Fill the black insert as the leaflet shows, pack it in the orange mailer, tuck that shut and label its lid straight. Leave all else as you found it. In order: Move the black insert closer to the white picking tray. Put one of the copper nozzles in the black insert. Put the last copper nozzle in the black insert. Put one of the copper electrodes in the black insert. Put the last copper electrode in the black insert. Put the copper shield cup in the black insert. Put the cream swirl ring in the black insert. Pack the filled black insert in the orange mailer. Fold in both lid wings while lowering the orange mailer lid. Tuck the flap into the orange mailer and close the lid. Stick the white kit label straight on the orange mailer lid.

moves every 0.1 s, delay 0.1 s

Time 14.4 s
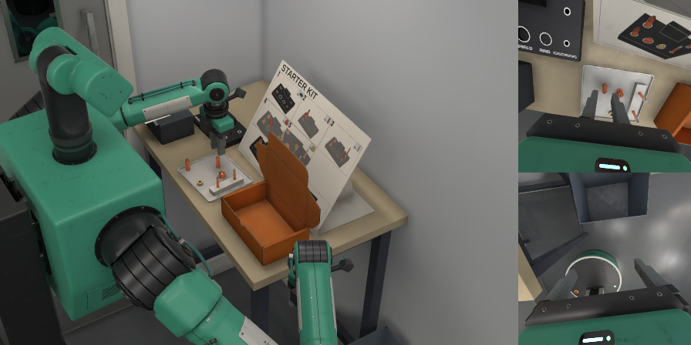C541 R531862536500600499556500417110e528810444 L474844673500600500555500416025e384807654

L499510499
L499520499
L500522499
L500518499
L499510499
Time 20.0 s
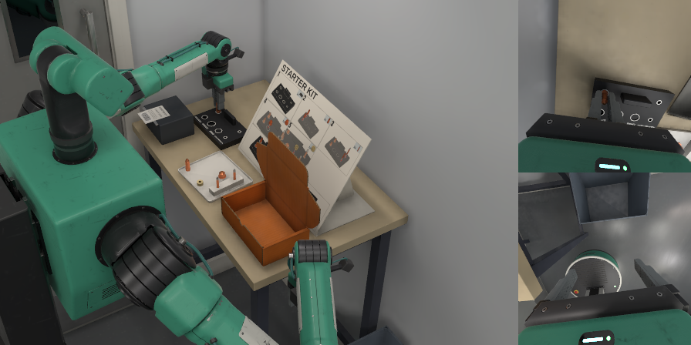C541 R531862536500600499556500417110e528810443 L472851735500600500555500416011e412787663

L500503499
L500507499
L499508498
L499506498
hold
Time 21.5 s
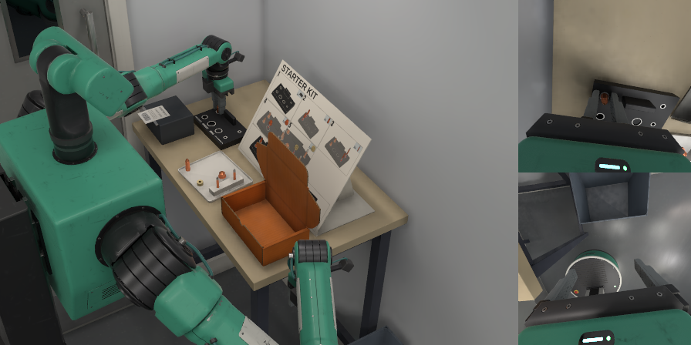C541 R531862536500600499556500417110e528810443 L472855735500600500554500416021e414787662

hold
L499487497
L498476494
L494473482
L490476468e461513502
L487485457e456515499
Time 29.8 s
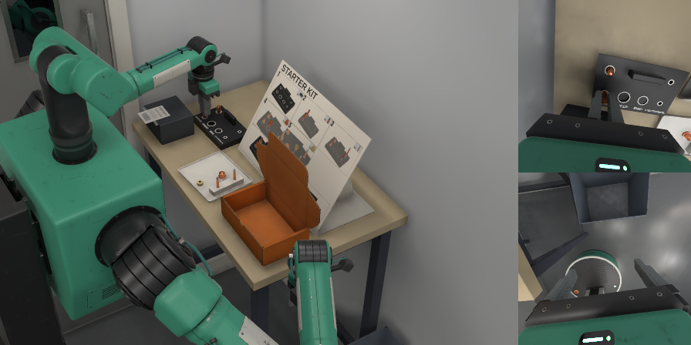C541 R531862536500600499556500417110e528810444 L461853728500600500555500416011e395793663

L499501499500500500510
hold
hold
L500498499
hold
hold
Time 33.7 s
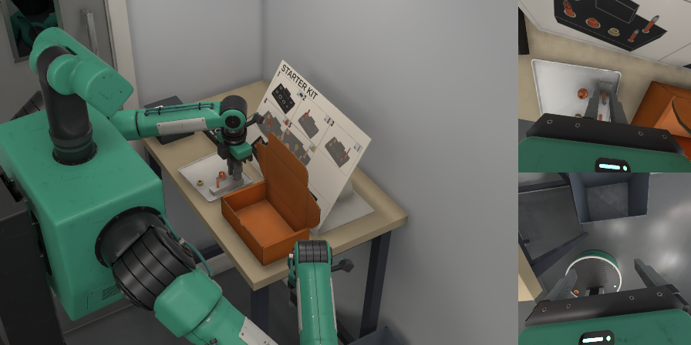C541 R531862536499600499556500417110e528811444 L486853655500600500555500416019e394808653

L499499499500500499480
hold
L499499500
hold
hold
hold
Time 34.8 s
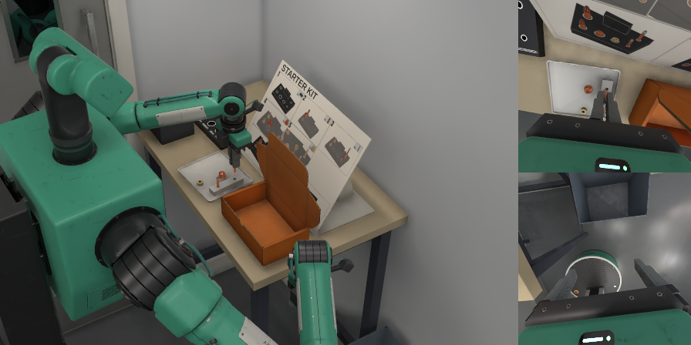C541 R531862536500600499556500417110e528811444 L486842658501600500555500416005e394805655

L501486546500503500500
L501494551500504500500
L501497551501504500500
L501498551501504500500
L501499551501505500500
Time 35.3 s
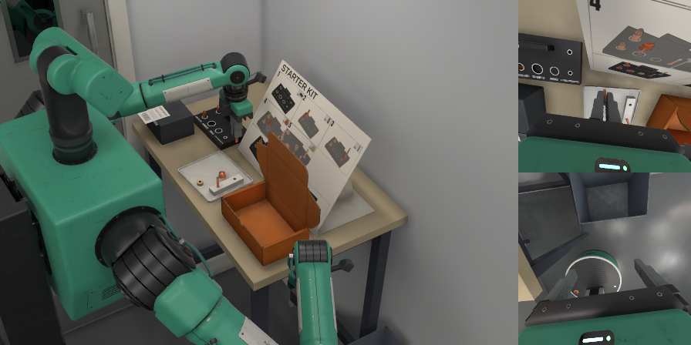C541 R531862536500600499556500417110e528811444 L487837684500600500549500413005e397797661

L501502550501504499500
L501505546501503499500
L501511534
L500517519
L500519508
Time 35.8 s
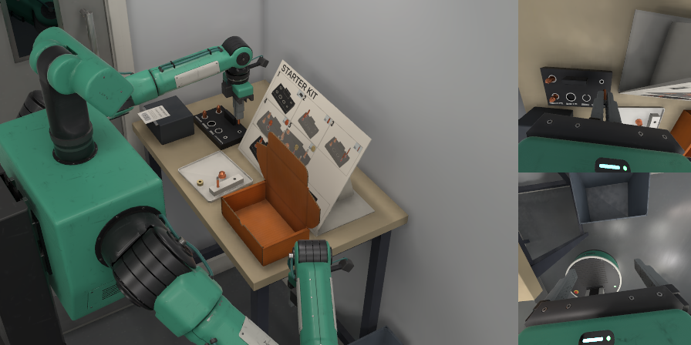C541 R531862536500600499556500417110e528810444 L488841708500600499544499410005e406791663

L500516501
L499509499
hold
hold
L500499498
hold
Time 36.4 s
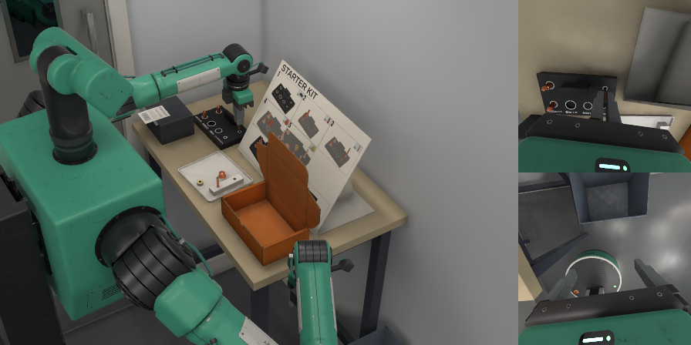C541 R531862536500600499556500417110e528810443 L488847709500600500544500410005e407792662

hold
L499499499
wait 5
L500500499
L500502499
L500503499
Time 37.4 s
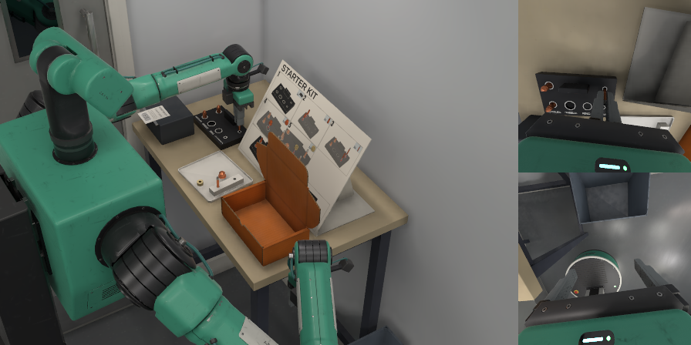C541 R531862536500600499556500417110e528810443 L488848709500600500544500410005e407792662

L499504499
L499504499
L499503499
L499501499
hold
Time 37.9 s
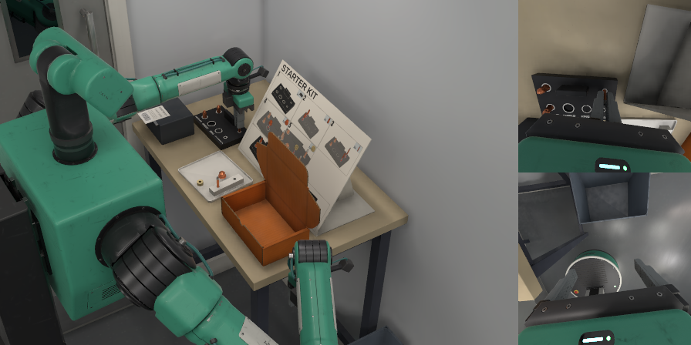C541 R531862536500600499556500417110e528810443 L488850709500600500544500410005e408793661

hold
L500505499
L500510499
L499507499
L499501499500501500510
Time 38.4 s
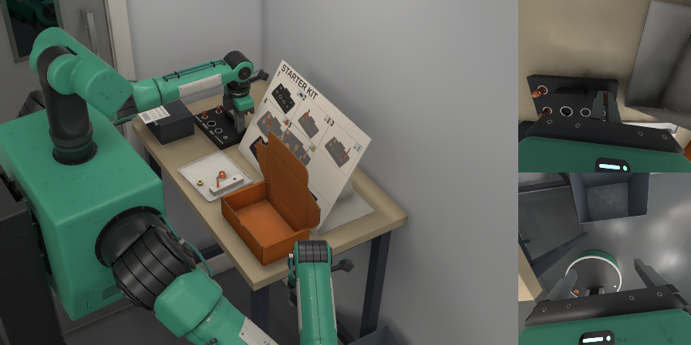C541 R531862536500600499556500417110e528811443 L488853709500600500544500410005e408794661

hold
hold
hold
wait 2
L500487499
L499476497
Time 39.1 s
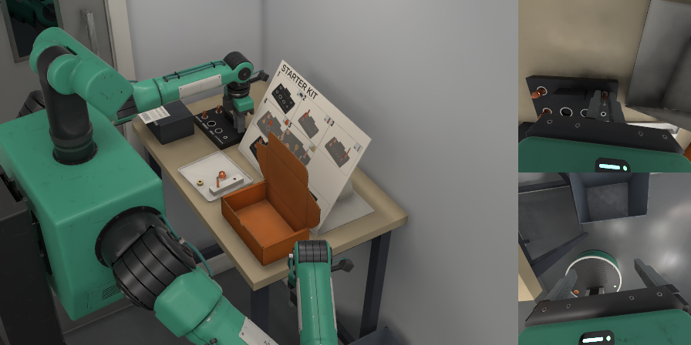C541 R531862536500600499556500417110e528810443 L488853709500600500543500410015e408794660

L496472488e491493506
L494474476
L492482463
L490492454500500500511
L488498450
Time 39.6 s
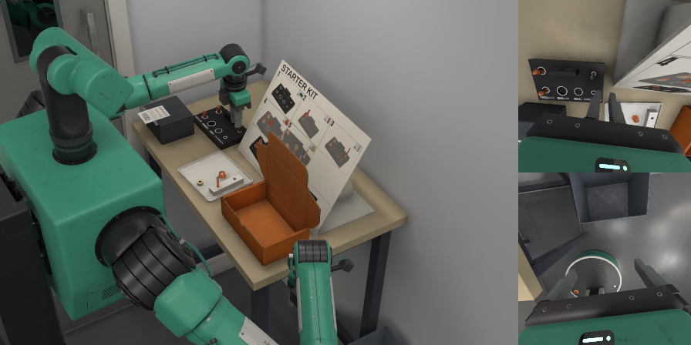C541 R531862536499600499556500417110e528810443 L486841697500600501543500410015e400793663

L489500448
L489500448499500501500
L489500449
L489500449
L489501449
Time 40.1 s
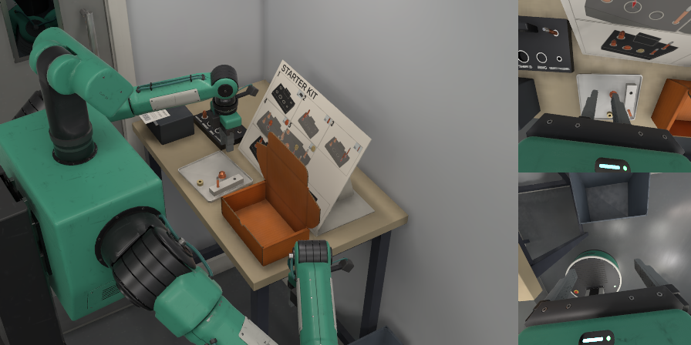C541 R531862536499600499556500417110e528811444 L480841670500600501543501410026e389799660

L489501451
L490501455
L493506467
L495510481
L498507492
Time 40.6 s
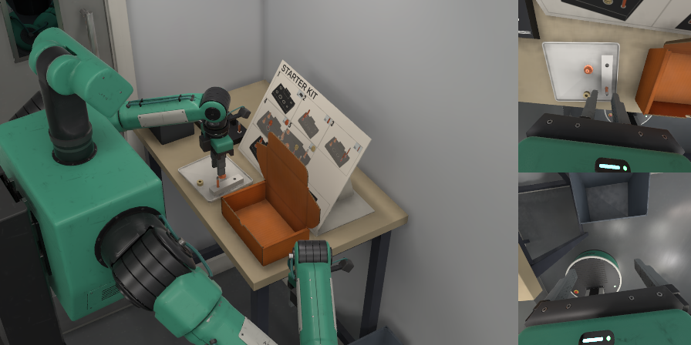C541 R531862536499600499556500417110e528811444 L475842648500600500543500410026e384804656

L499502498
hold
hold
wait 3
L500508499500500500493
L500517499
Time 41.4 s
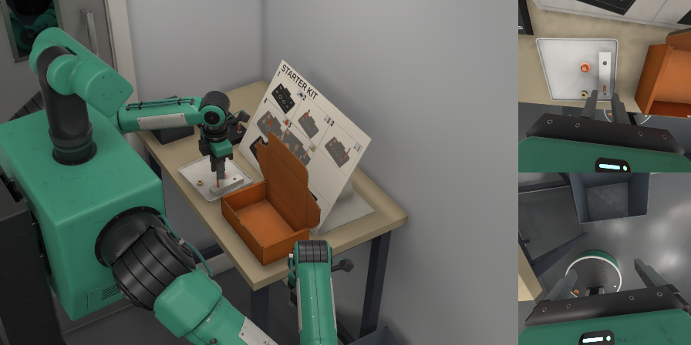C541 R531862536499600499556500417110e528811444 L475844647500600500543500410026e383805655

L500519499
L500516500
L499509500501500500500
L499502499
hold
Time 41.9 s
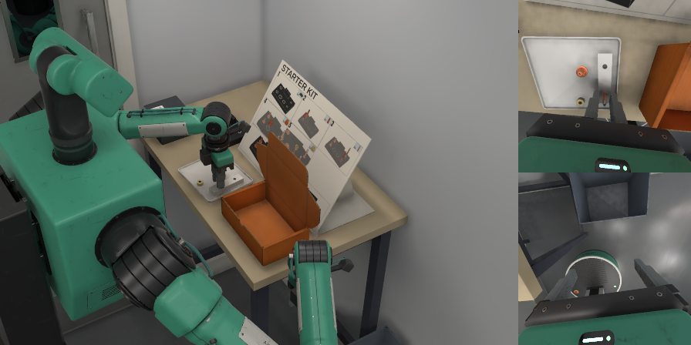C541 R531862536499600499556500417110e528811444 L475852647500600500543500410019e383808653

L499499499500500500481
hold
hold
hold
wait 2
L500488500
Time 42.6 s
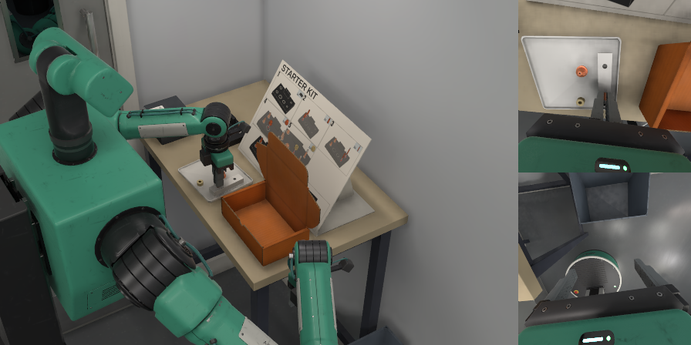C541 R531862536499600499556500417110e528811444 L475852647500600500543500410005e383808653

L500475502
L500467511
L500467523e504477517
L501476536e501470520
L501487547
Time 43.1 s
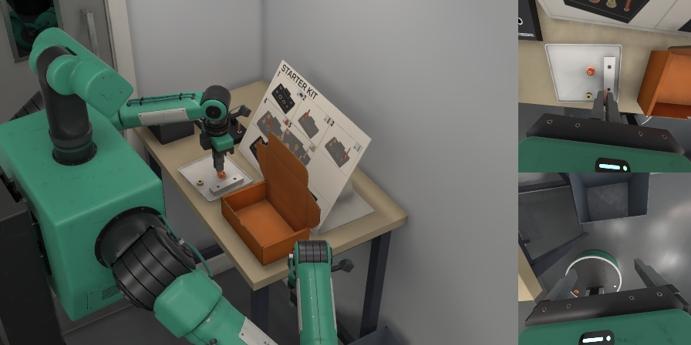C541 R531862536499600499556500417110e528811444 L475840652500600501543501410005e384802658

L501494552
L502497552500500499500
L502499551
L502499551
L502501550
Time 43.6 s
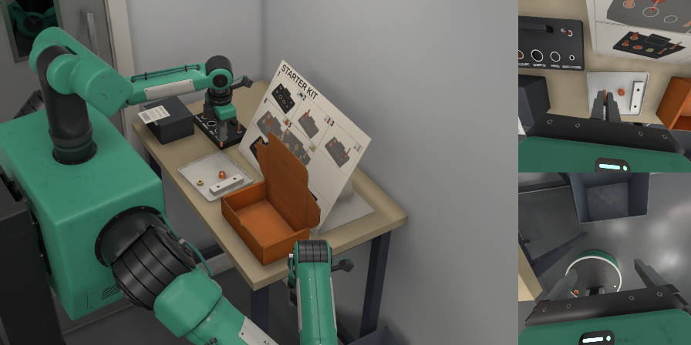C541 R531862536500600499556500417110e528810444 L476837680500600499543499410005e386793663

L502504546
L501510534
L501516521
L500518509
L500516501
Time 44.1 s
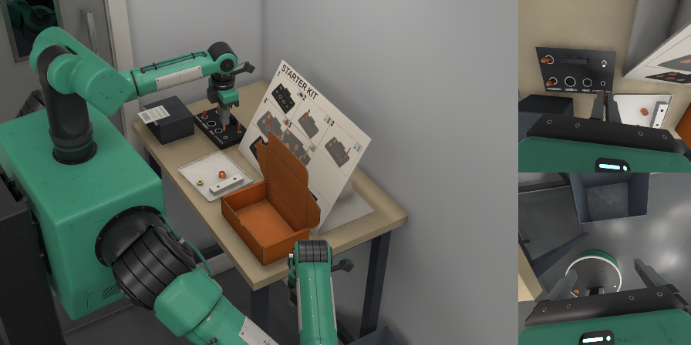C541 R531862536500600499556500417110e528810444 L478842702500600499543500410005e392791664

L499510498
hold
hold
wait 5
L501500499
L502502499
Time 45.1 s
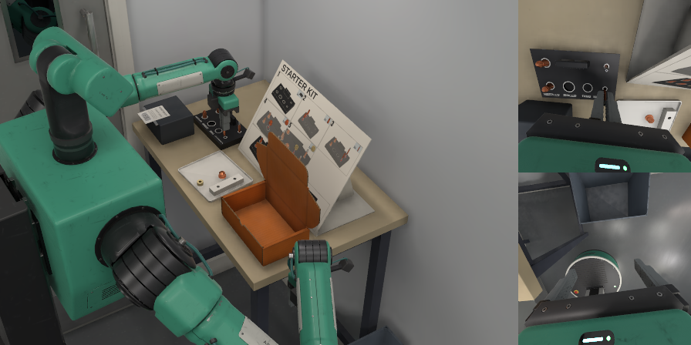C541 R531862536500600499556500417110e528810444 L478847702500600500543500410005e393792664

L501503499
L499503499
L499504499
L499504499
hold
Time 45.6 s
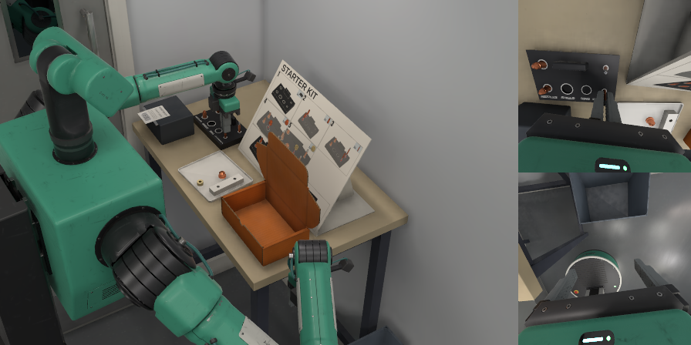C541 R531862536500600499556500417110e528810444 L478849702500600500543500410005e394793663

hold
hold
hold
L500505499
L500510499
L499507499
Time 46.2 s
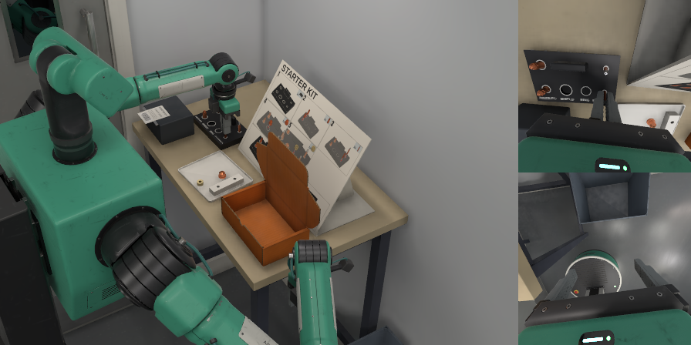C541 R531862536500600499556500417110e528810444 L478851702500600500543500410005e394794663

L499501499500499500510
hold
hold
hold
hold
hold
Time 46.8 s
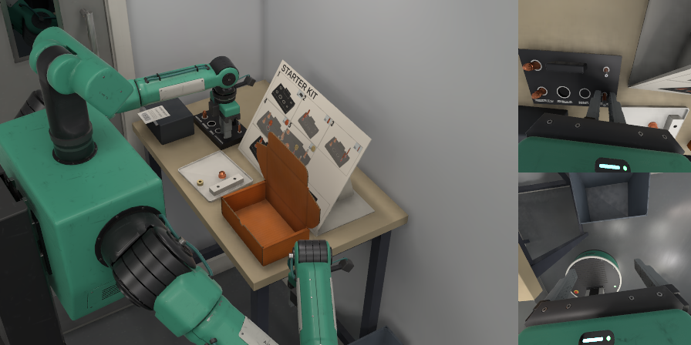C541 R531862536500600499556500417110e528810444 L478853702500600500544500410015e394794662

L500487499
L499477496
L499476484
L498482470
L498490458500501500500e488502499
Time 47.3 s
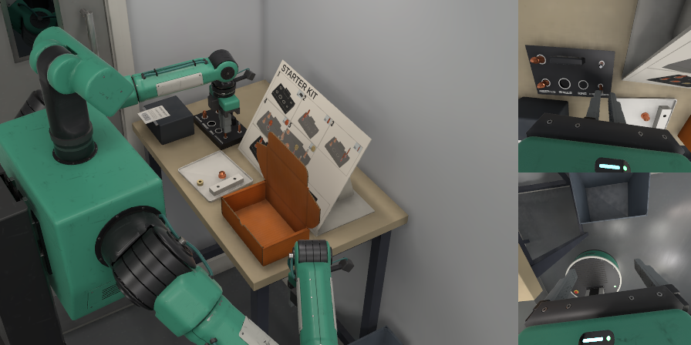C541 R531862536500600499556500417110e528810444 L478845698500600500544500410015e392793663

L498496451500501500515
L499500449
L499502449
L498508453
L498514459
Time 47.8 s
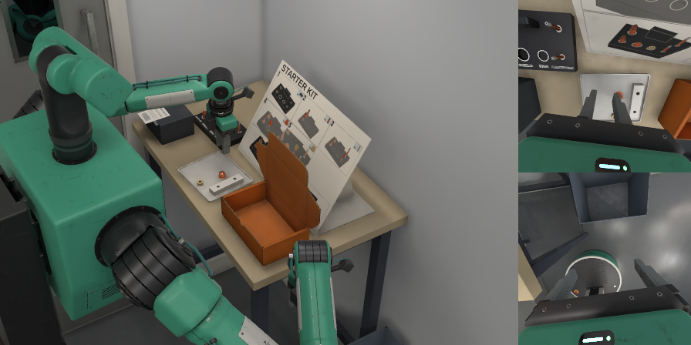C541 R531862536499600499556500417110e528810444 L477844672500600501543500410030e385796661

L499517473
L500517487
L500510496
L499503499
hold
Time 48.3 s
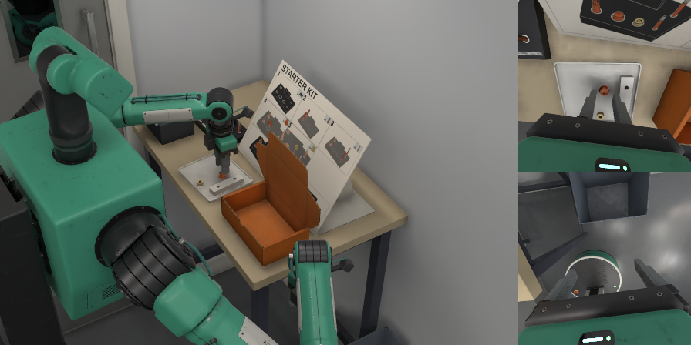C541 R531862536499600499556500417110e528810444 L477852662500600500543500410030e384801658

L499499499
hold
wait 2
L500504499
L500510499
L499511499
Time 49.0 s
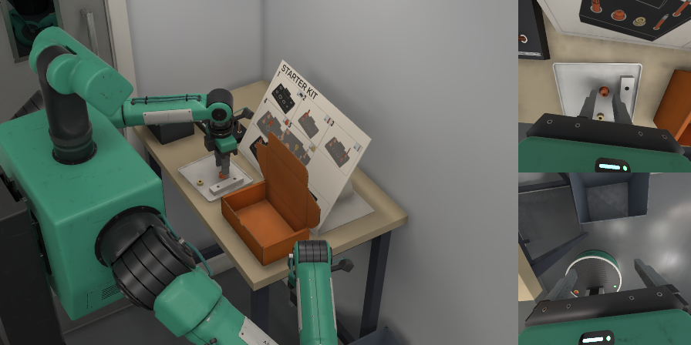C541 R531862536500600499556500417110e528810444 L477853662500600500543500410030e384801658

L499509500
L499505500
hold
hold
L499499499500500500478
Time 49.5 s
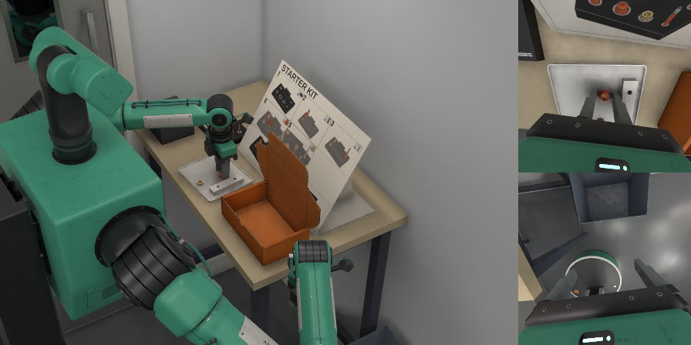C541 R531862536500600499556500417110e528810444 L477857662500600500543500410030e384803657

hold
hold
hold
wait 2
L500487500
L499474502
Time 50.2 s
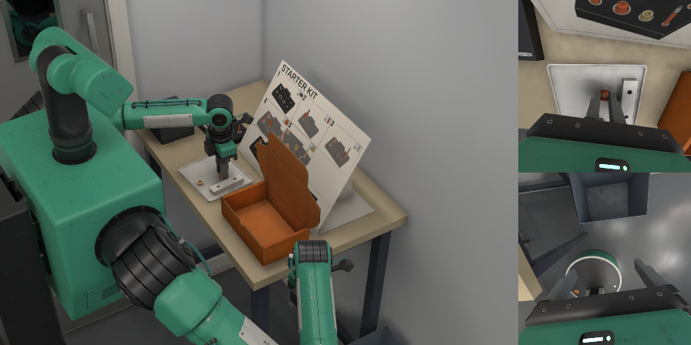C541 R531862536500600499556500417110e528810444 L477856662500600500543500410016e384803657

L497467512
L495466524
L492476538
L491488547
L490496551
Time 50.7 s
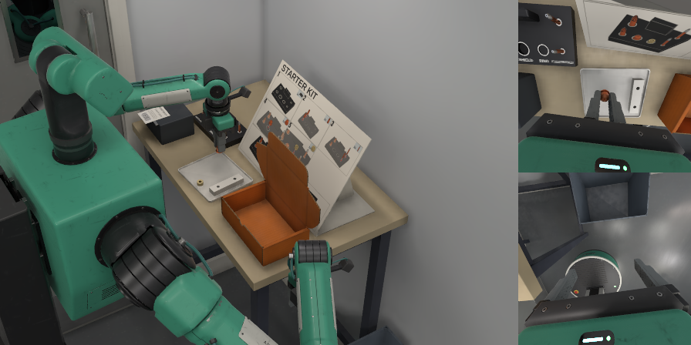C541 R531862536500600499556500417110e528810444 L474842676500600500543500410016e383796661

L490498552
L490498552
L490498552
L490500551
L491504547
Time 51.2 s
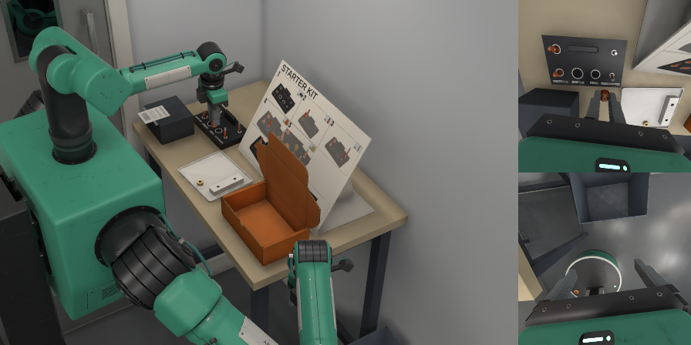C541 R531862536500600499556500417110e528810444 L469842705500600499543499410016e385790665

L493510536
L496516522
L498518509
L499516501
L499510499
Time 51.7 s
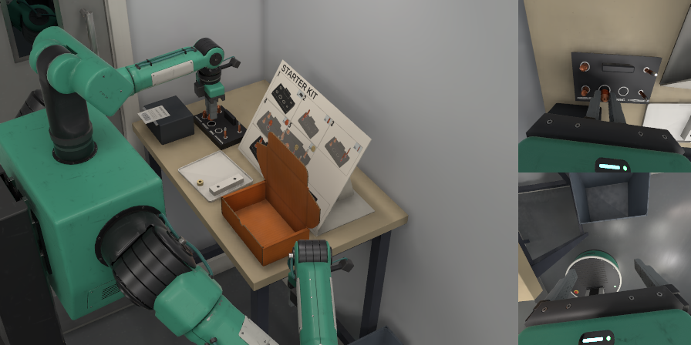C541 R531862536500600499556500417110e528810444 L467850719500600500543500410016e391789665

L500502499
hold
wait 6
L499500499
L499502499
L499503498
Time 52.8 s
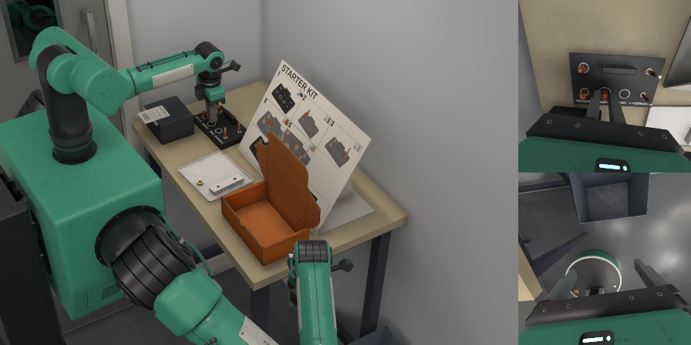C541 R531862536500600499556500417110e528810444 L467852719500600500543500410016e392790665

L500503498
L500504499
L500504499
hold
hold
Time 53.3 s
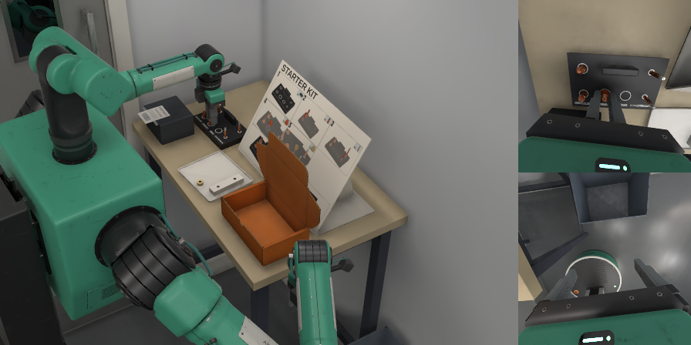C541 R531862536500600499556500417110e528810444 L467854719500600500543500410016e392791664

L499502499500499500500
hold
L499502499500500500500
hold
hold
L500499499
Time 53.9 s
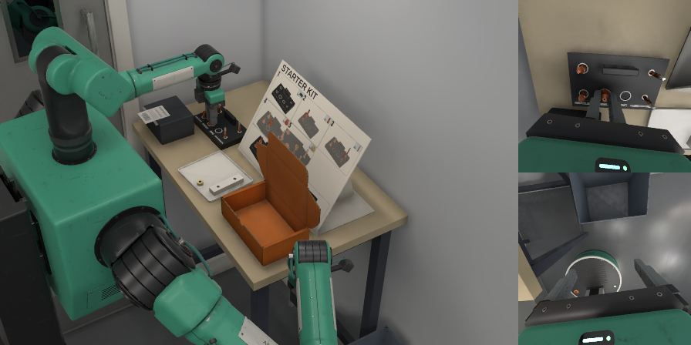C541 R531862536500600499556500417110e528810444 L467854719500600500543500410016e392791664

L500496499
L499496498
L498496498
L498498498
L499500498
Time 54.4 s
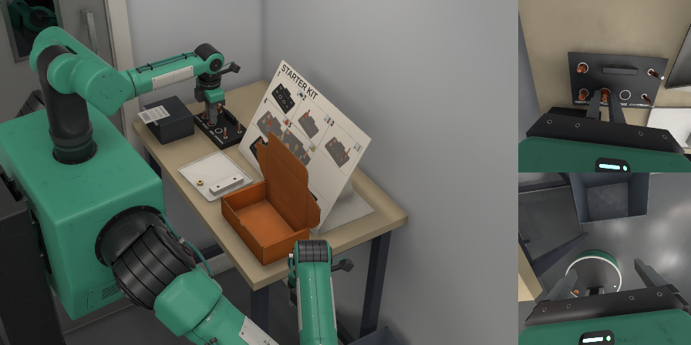C541 R531862536500600499556500417110e528810444 L467853719500600500543500410016e391791664

L499502499
L499503499
L500502499
Le503497502
hold
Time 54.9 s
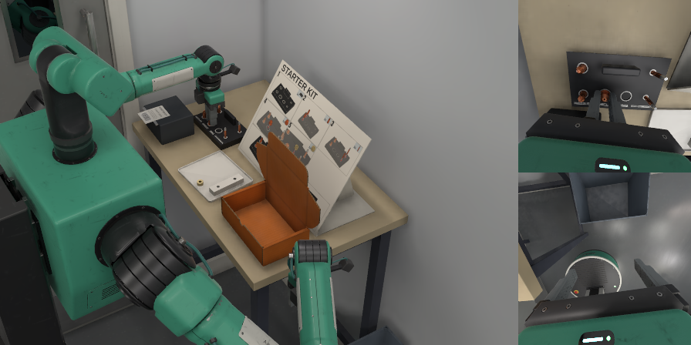C541 R531862536500600499556500417110e528810444 L467855719500600500543500410016e392791664

hold
L500500498
L499501498500500500510
L499501499
hold
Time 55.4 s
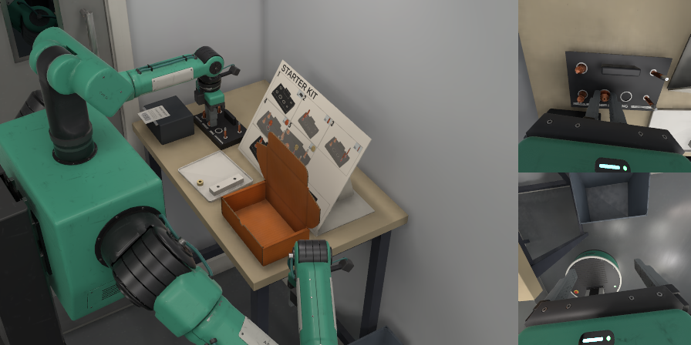C541 R531862536500600499556500417110e528811444 L467855719500600500543500410025e391791665

hold
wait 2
L500487496
L499476491
L497472478
L497476464500500500505
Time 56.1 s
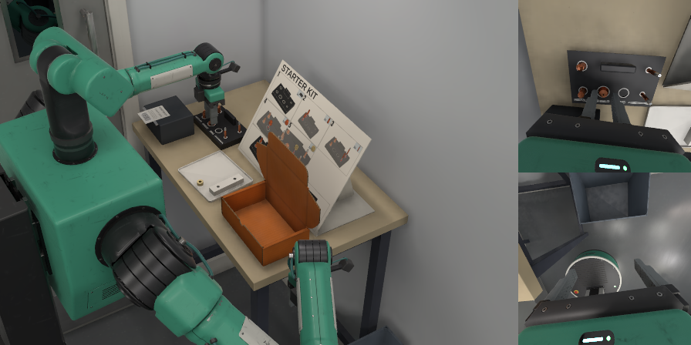C541 R531862536499600499556500417110e528810444 L467850718500600500543500410026e389789665

L496485455
L496494450
L496499448
L496500447
L495500447
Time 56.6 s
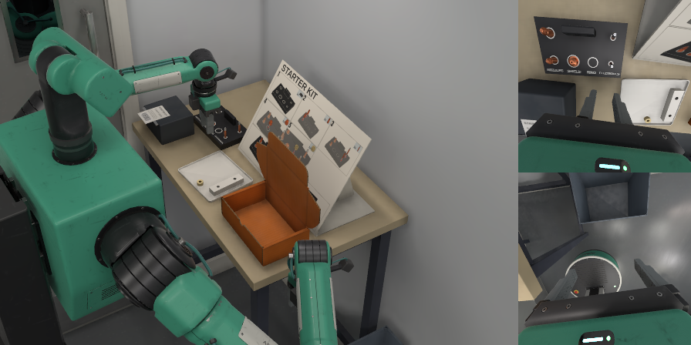C541 R531862536499600499556500417110e528811444 L465843694500600501543501410031e376790664

L496500448
L496501448
L496502448
L496508452
L497515459
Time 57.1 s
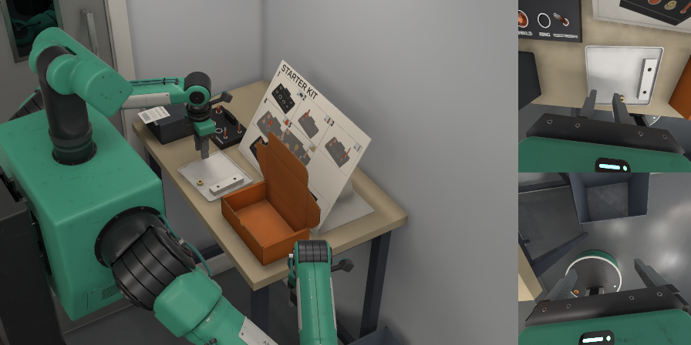C541 R531862536499600499556500417110e528811444 L463844666501600501544500410031e369793661

L498519473
L499517487
L499510496
L499503499
hold
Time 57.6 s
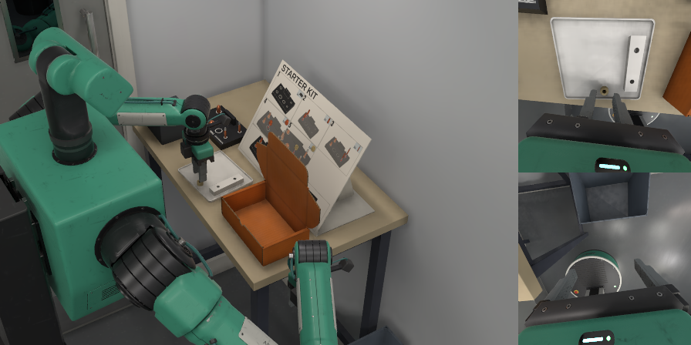C541 R531862536499600499556500417110e528811444 L462852654501600500544500410031e368798658

hold
hold
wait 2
L499505499
L499511499
L500513499
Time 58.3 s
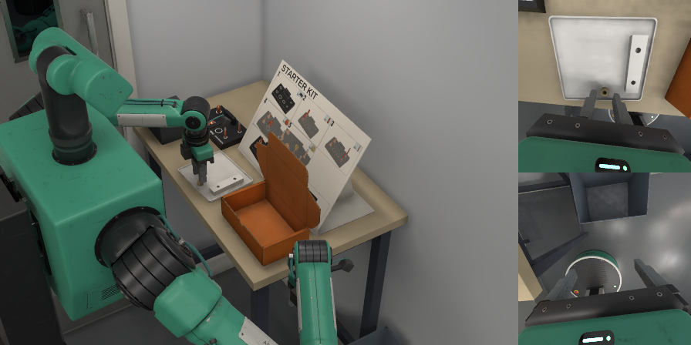C541 R531862536500600499556500417110e528811444 L461854654500600500544500410031e368798658

L500511499
L500506499
hold
hold
L499499499500500500478
hold
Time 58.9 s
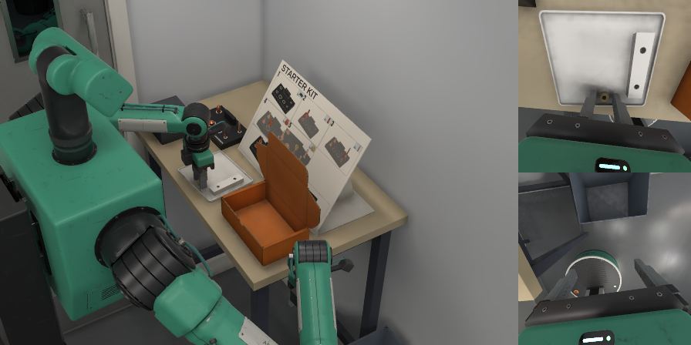C541 R531862536500600499556500417110e528811444 L462858654500600500544500410031e368800657

hold
hold
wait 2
L500487500
L500474502
L502466512
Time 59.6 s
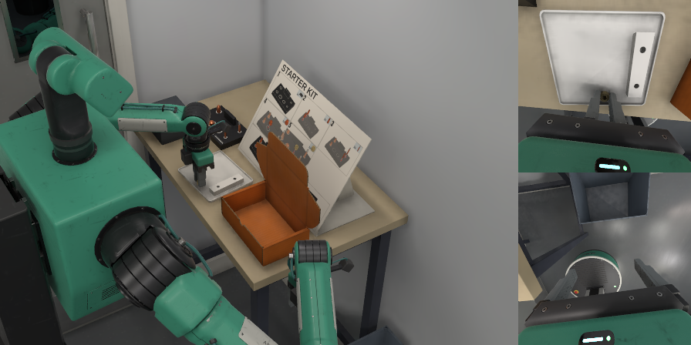C541 R531862536500600499556500417110e528811444 L462856654500600500544500410016e368799657

L504467523
L507476537
L508488547
L509495551
L509497552
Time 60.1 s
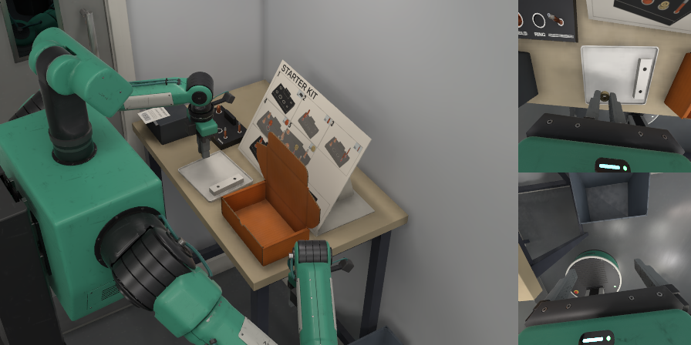C541 R531862536500600499556500417110e528811444 L465843670500600499544499410016e372793662

L509498552
L510499552
L510501551
L509504548
L506511535
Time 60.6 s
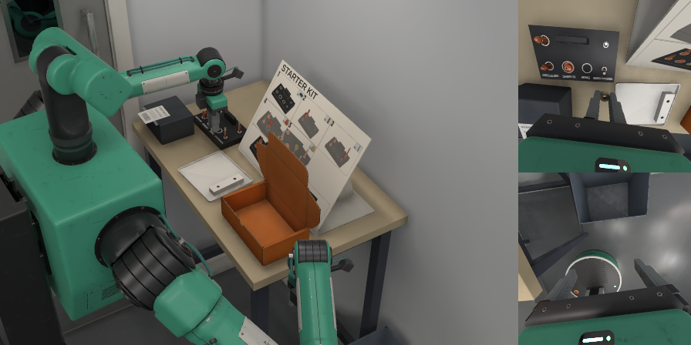C541 R531862536500600499556500417110e528811444 L470843699500600499543499410016e384791664

L503517521
L501518510
L500516502
L499510499
hold
